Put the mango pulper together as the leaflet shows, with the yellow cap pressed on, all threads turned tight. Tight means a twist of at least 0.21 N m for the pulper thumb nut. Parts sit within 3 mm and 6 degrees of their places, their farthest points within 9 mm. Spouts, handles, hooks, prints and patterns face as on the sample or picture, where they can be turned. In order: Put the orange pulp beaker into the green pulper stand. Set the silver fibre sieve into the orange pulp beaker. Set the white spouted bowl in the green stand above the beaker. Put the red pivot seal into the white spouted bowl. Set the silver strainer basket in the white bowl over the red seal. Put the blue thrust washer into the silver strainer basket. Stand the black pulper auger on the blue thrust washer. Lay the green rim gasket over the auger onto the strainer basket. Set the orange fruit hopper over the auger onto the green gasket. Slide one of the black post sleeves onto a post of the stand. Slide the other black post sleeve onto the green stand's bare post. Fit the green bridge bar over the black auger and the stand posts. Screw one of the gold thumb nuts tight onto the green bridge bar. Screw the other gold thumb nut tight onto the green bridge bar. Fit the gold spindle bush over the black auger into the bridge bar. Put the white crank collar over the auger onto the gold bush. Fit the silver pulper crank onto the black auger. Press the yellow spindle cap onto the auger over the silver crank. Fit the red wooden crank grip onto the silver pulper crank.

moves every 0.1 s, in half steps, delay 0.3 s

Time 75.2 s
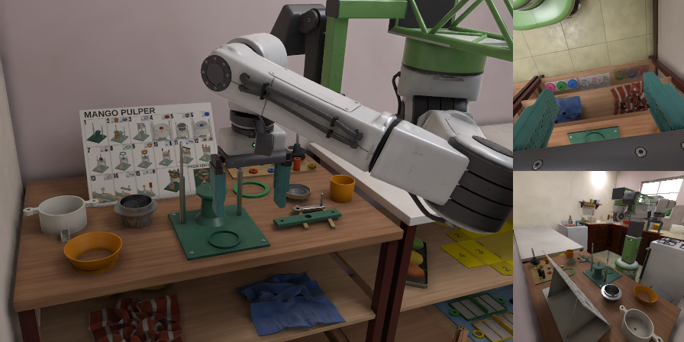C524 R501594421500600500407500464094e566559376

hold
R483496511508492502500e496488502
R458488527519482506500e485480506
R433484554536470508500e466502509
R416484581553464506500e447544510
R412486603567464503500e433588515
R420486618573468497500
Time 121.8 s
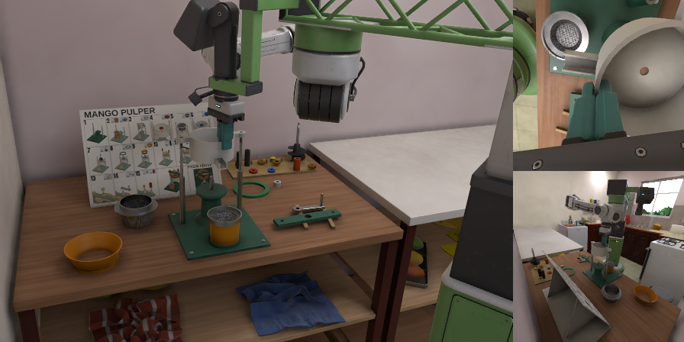C524 R484616548499600500433499575005e551549597

hold
hold
R500516500
R500536500
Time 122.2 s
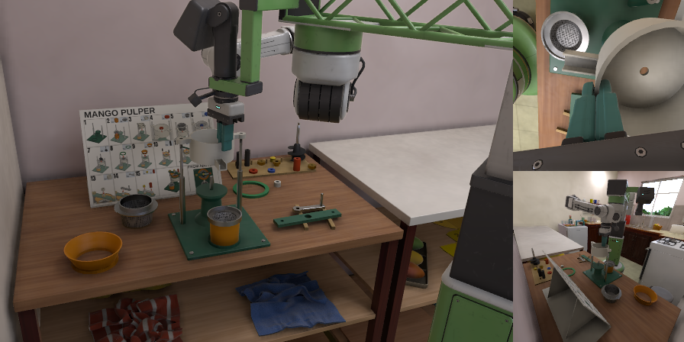C524 R484617548500600499434500575005e550549597

R500548500
R499550498
R499552498
R501556497
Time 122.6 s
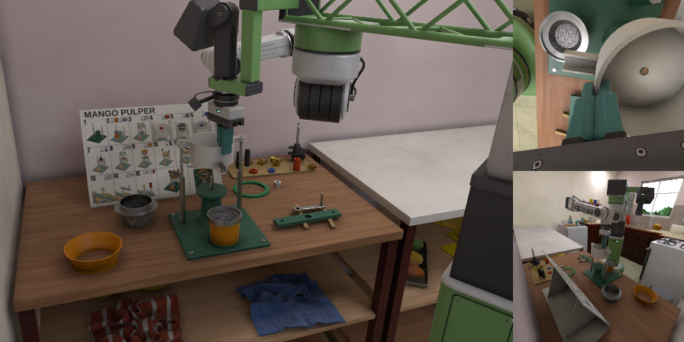C524 R484621548500600499434500575005e550551597

R498500501500500500500
hold
hold
R498500501500500500500
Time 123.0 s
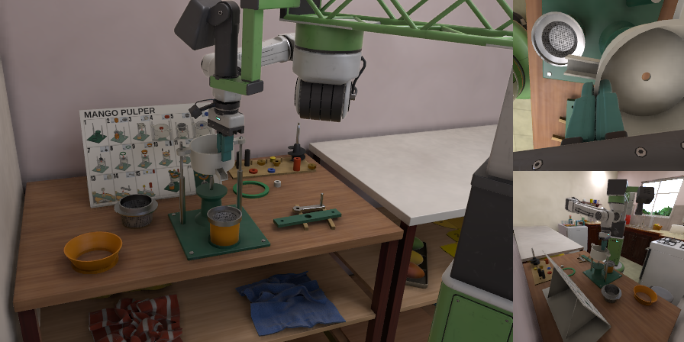C524 R483624548498600502434497575005e549553598

hold
R497500499
R497498499496500500500
R497494499492500502500
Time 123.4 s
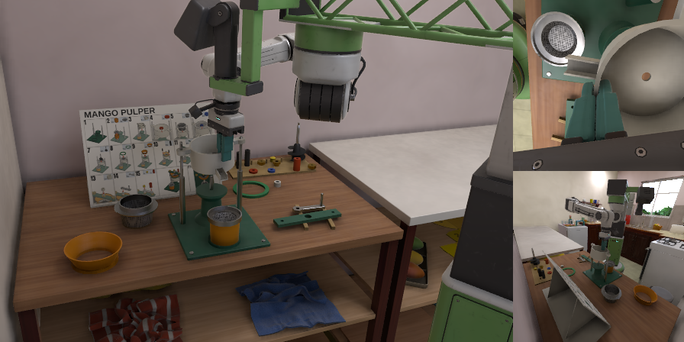C524 R483624548497600502434496575005e549553597

R497492499491500505500
R497490499490500507500
R496490497488500507500
R499490498489500506500
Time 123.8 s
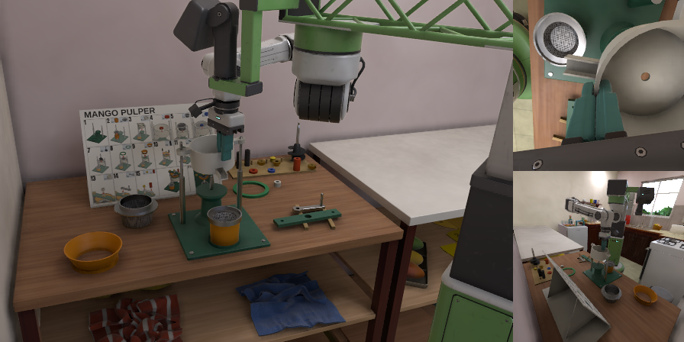C524 R483624548498600500434499575005e550553597

R499492498491500505500
R499492498493500504500
hold
hold
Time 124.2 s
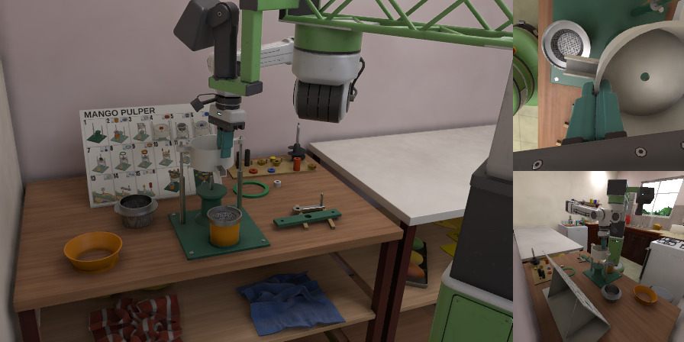C524 R483622548494599492434502575005e556556597

hold
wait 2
R501500502
hold
hold
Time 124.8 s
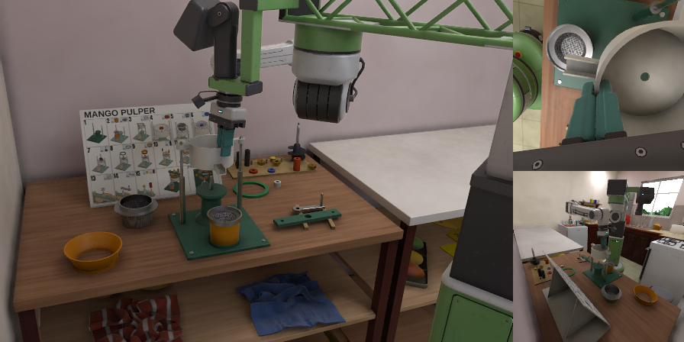C524 R483621548492599489434503575005e558557597

hold
R500504500502500504500
R500510500505500504500
R500518500
R500524500
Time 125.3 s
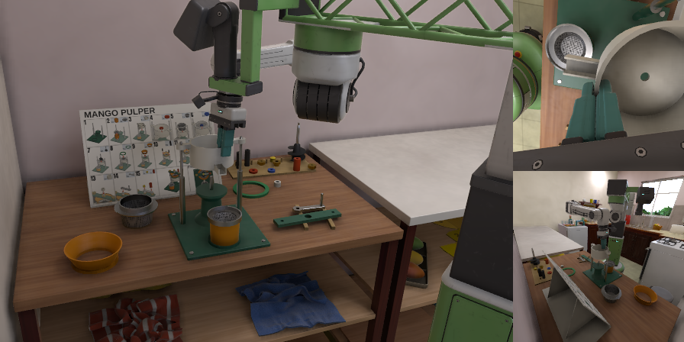C524 R483622548492599489434503575005e558558597

R500526500
R500526500
R500526500
R500524500
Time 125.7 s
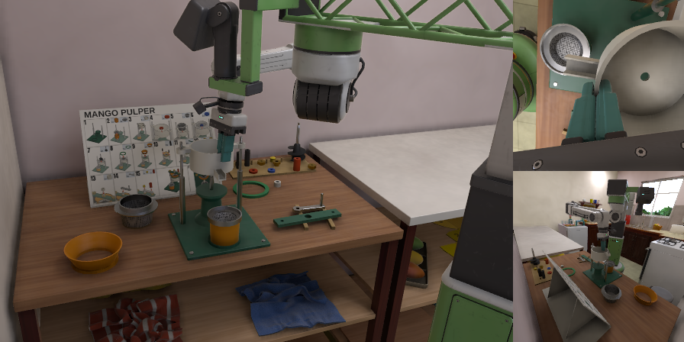C524 R483626548491599491434501575005e558559597

R500514500
hold
hold
R500502500
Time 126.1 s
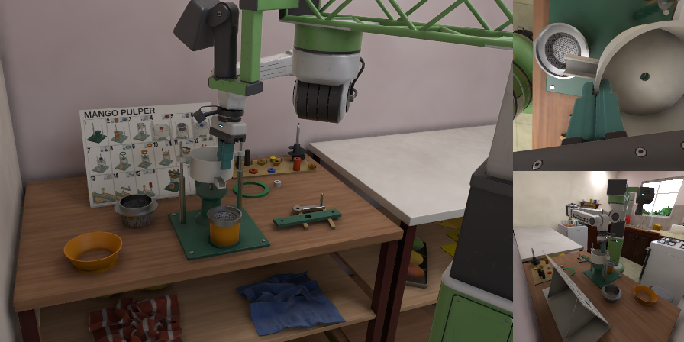C524 R483631548491599491434501575005e558563597

R500506500
R500510500
R500510500
R500506500
hold
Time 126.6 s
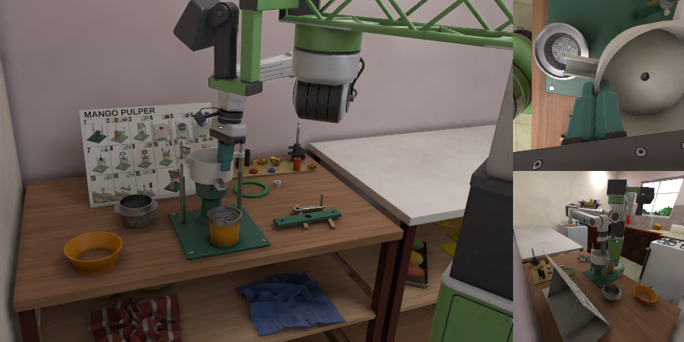C524 R483632548491599491434501575005e558564597

hold
R500514500
R502530499
R500538500
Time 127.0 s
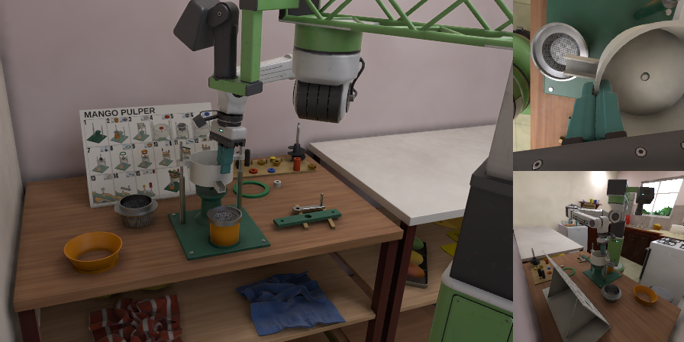C524 R483634548491599491434501575005e557565597

R500534500
R500526500
R500516500500500500510
hold
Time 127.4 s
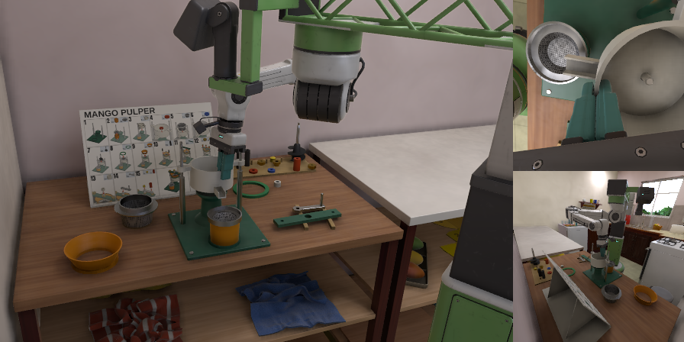C524 R483639548491599491434501575005e557568597

R500502500
hold
R500502500
hold
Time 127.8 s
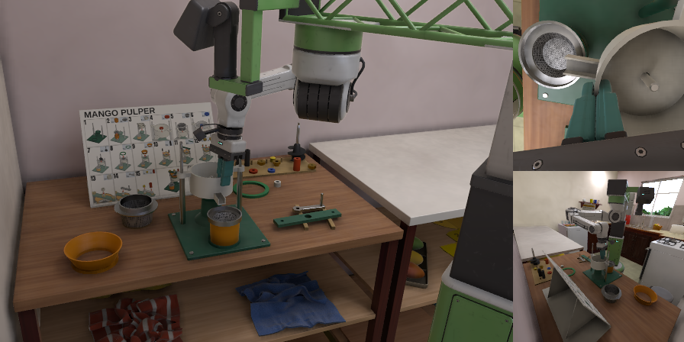C524 R483643548491599491434501575005e557570597

hold
hold
R500474500
R500450504
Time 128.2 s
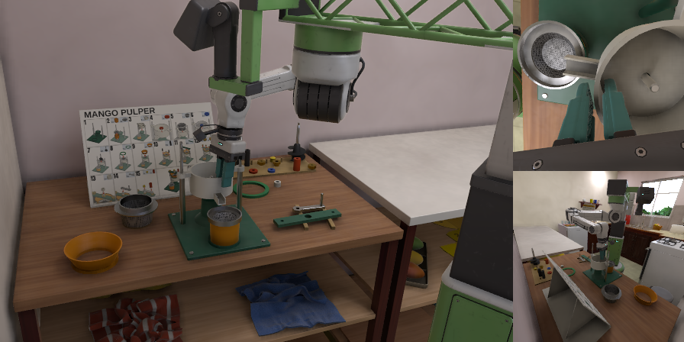C524 R483643548491599491434501575015e557571597

R497432524502504499500
R492432549502510499505
R488456579502516499500
R486488601501518497508
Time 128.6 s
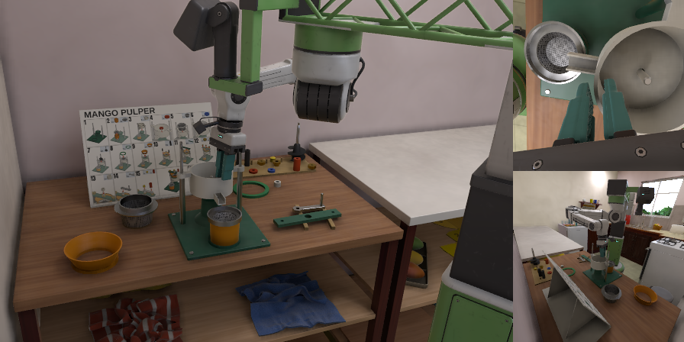C524 R483636549491599491434501575015e557567597

R491510611503520496500
R501520613503522496507
R515526610503522496500
R525532607503522496503
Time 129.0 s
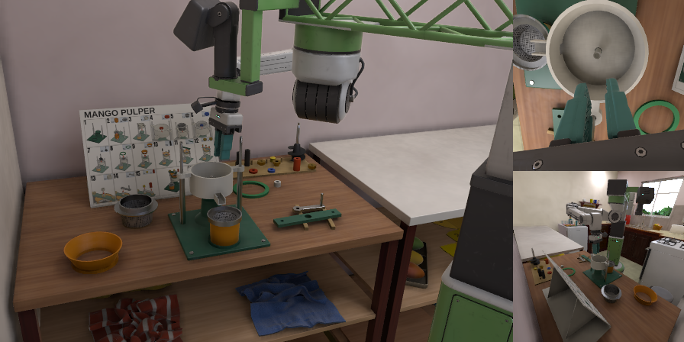C524 R480629566491599493443501582023e563561596

R532536603503522496500
R535538604503522496503
R537538603503520496500
R536536601503520496503
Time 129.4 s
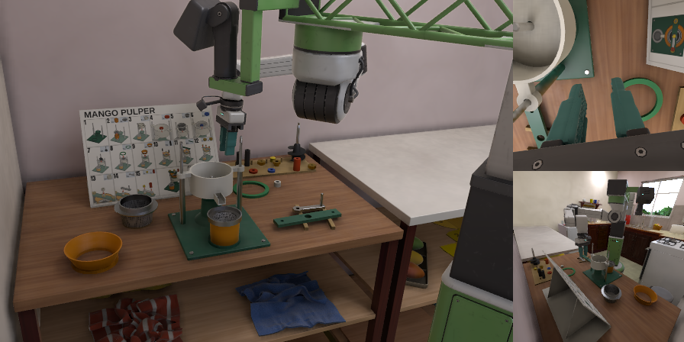C524 R485636592493600496459501591029e570564594

R534536602503522496500
R534536602503522496504
R534536602503520496500e492528502
R536536601503520496503
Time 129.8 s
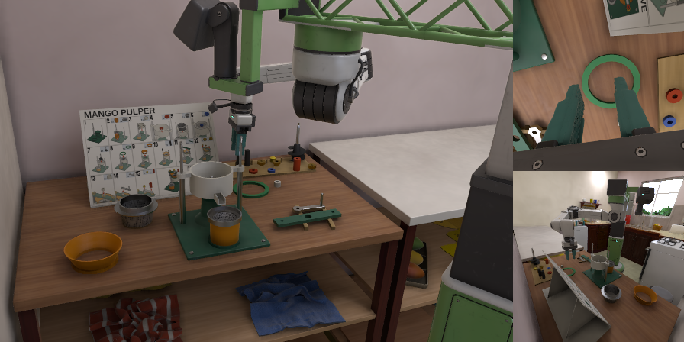C524 R491643610495600497471502596035e573567593

R536538601503520496500
R534542598503520496500
R526552583503518496500
R520562562501514497500
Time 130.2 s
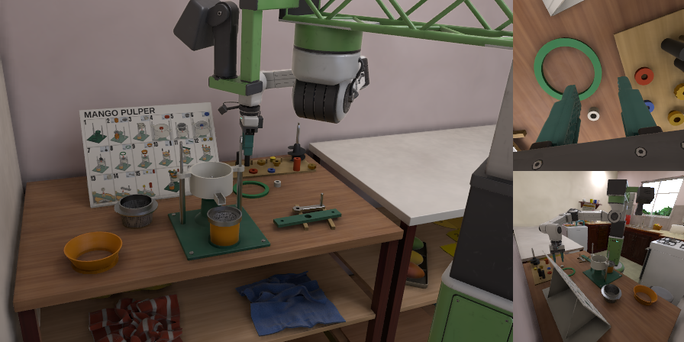C524 R499651632498600498486501599042e571572593

R512562535
R503552514502502499500
R499530503
hold
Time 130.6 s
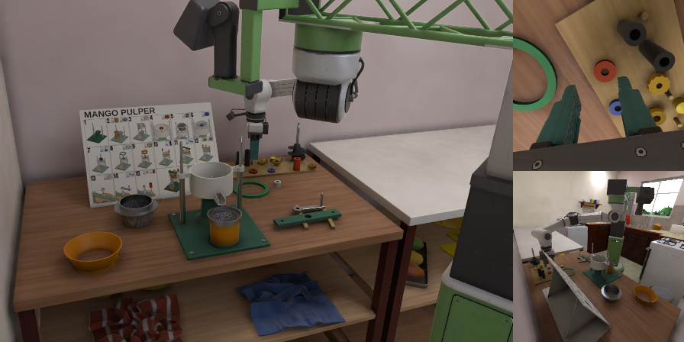C524 R504662648500600498498502600042e564580595

hold
hold
R500500500
R500502500
R498514501
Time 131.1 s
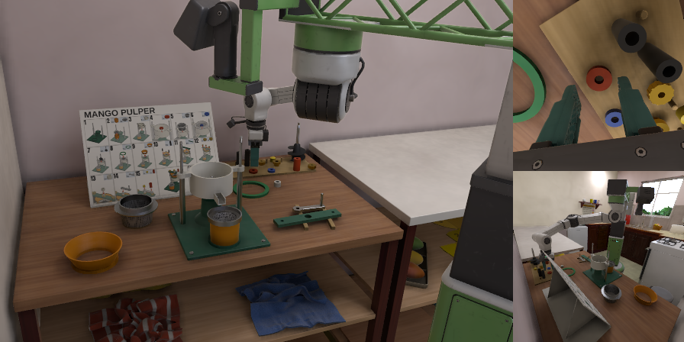C524 R505668649500600499498501600042e562584595

R498528501
R497532499
R500528500
R500522500
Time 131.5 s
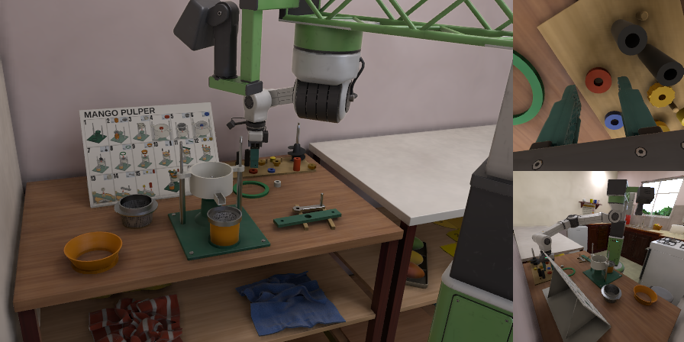C524 R504670649500600499498501600042e561584595

R500516500
hold
hold
R502500499502500499460
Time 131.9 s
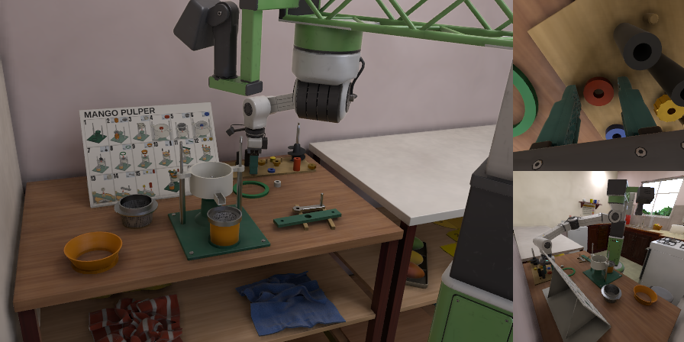C524 R504676649500600499498501600042e559588594

R502500499502500499460
R500498500500500500460
hold
R500500500500500500466
